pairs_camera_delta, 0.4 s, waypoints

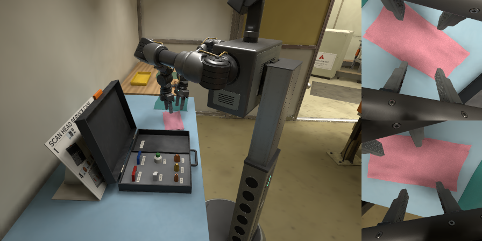R -10 -96 1445, -15 90 41, -48 -43 76, 52. L -76 -70 1394, 9 85 53, 48 43 -77, 52. Base. Camera 697, 3 -88 -47

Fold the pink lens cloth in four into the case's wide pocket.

R: position x=-2 y=+8 z=-24 rotation rx=-1.8 ry=+16.9 rz=+11.7 | L: position x=-29 y=-15 z=+15 rotation rx=-0.2 ry=+19.3 rz=+8.0 | base forward=+0 left=+0 turn_left=+0.0
